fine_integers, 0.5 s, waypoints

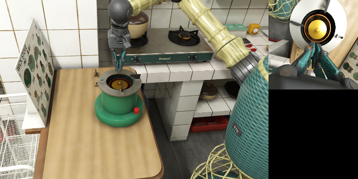R 645 -278 222, 1 0 -100, 100 -1 1, 4. Camera 756 587 800, -16 -76 -63, -98 16 6
64526,-27845,22172,22245,22035,82,398

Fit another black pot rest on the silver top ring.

64437,-27945,21815,22240,22038,80,1
